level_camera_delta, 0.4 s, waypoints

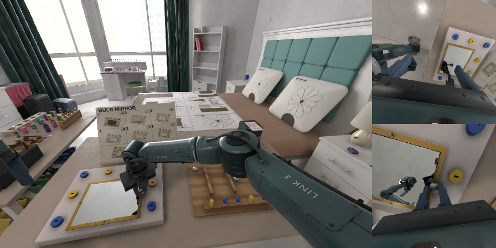R -177 494 355, -10 99 10, 79 2 61, 22. L -350 265 155, 0 100 1, -18 -1 98, 110. Base. Head -6 29. Camera 1351, 0 49 87, 100 0 0

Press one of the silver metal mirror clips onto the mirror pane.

R500510500500500500487 L500500500500500499500 B499500500
